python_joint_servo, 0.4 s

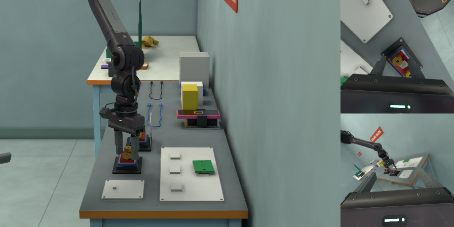R joints -46 68 -18 112 9 45 -124, 307 -183 249, 51 86 -7, 76 -49 -44, 110. L joints 69 46 -119 80 -44 -7 -173, 431 307 50, 0 0 -100, -89 46 0, 56. Torso joints 931. Base. Camera 963 -1161 651, -25 92 -29, 96 26 0
right.servo_j([-0.797, 1.195, -0.312, 1.950, 0.151, 0.780, -2.162])
right.gripper.move(0.110)
left.servo_j([1.212, 0.811, -2.082, 1.393, -0.769, -0.120, -3.022])
left.gripper.move(0.056)
torso.move(0.931)
base.move(0.000, 0.000, 0.000)

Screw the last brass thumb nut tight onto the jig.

right.servo_j([-0.798, 1.195, -0.312, 1.950, 0.152, 0.780, -2.163])
left.servo_j([1.237, 0.837, -2.077, 1.437, -0.795, -0.130, -3.009])
